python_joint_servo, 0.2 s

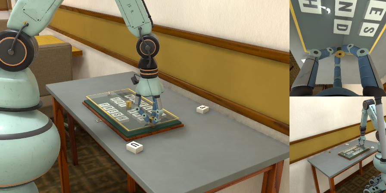R joints 35 23 126 14 21 -8, 302 -232 51, 3 -3 -100, 78 -62 4, 19, tips 0 -11 145, 17 9 146, -19 10 146. Torso joints 240. Base. Camera -434 -941 498, 66 67 -34, 71 -71 0
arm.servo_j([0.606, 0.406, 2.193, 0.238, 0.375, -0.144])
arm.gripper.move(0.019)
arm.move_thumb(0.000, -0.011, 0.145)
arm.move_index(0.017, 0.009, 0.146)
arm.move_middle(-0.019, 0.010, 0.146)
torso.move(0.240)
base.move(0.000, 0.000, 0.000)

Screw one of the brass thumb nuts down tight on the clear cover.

arm.servo_j([0.584, 0.411, 2.180, 0.167, 0.385, 0.468])
arm.gripper.move(0.004)
arm.move_thumb(-0.001, -0.006, 0.143)
arm.move_index(0.007, 0.006, 0.142)
arm.move_middle(-0.007, 0.003, 0.140)
